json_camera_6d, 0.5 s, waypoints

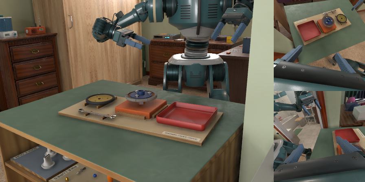R 29 -200 1152, 90 39 -18, -31 31 -90, 110. L 336 -207 1051, -53 85 3, -35 -25 90, 110. Base. Camera 396, -4 -95 -30
{"right": {"position": [0.029, -0.200, 1.152], "rotation": [0.298, -0.865, -0.405, -0.314, 0.312, -0.897], "gripper": 0.110}, "left": {"position": [0.336, -0.207, 1.051], "rotation": [-0.772, -0.464, -0.435, -0.354, -0.254, 0.900], "gripper": 0.110}, "base": [0.000, 0.000, 0.000]}

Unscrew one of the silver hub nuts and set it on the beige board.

{"right": {"position": [0.029, -0.200, 1.152], "rotation": [0.297, -0.865, -0.405, -0.314, 0.312, -0.897], "gripper": 0.110}, "left": {"position": [0.328, -0.208, 1.055], "rotation": [-0.783, -0.474, -0.403, -0.313, -0.260, 0.914], "gripper": 0.110}, "base": [0.005, -0.007, 0.037]}
